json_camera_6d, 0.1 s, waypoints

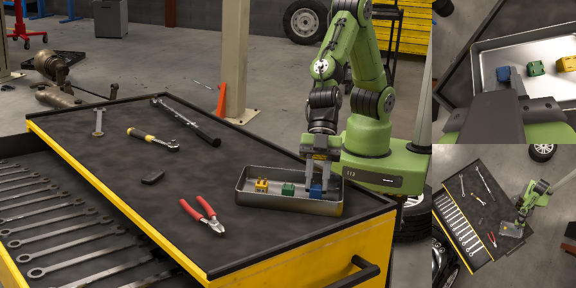R 232 99 1301, -16 93 -33, -98 -10 20, 27. Camera 1655, 2 -93 -36
{"arm": {"position": [0.232, 0.099, 1.301], "rotation": [-0.150, -0.358, -0.922, -0.976, -0.097, 0.197], "gripper": 0.027}}

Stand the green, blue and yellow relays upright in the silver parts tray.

{"arm": {"position": [0.232, 0.106, 1.302], "rotation": [-0.149, -0.359, -0.921, -0.976, -0.097, 0.196], "gripper": 0.046}}
